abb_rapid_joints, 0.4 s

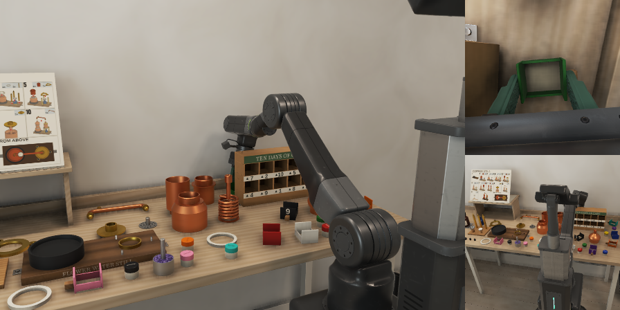R joints 0 62 35 15 86 -102, 757 -6 35, -5 25 -97, 98 19 0, 57. Torso joints 312. Base. Camera -600 622 506, 89 -40 -23, -41 -91 0
MoveAbsJ [-0.1,61.8,34.6,14.5,86.4,-102.3], vmax, fine, tool0;
g_MoveTo 56.8;
Set_torso [311.7];
Set_base [0.0,0.0,0.0];

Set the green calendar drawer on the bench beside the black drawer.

MoveAbsJ [-0.1,60.0,31.6,14.5,91.2,-101.1], vmax, fine, tool0;
g_MoveTo 54.0;
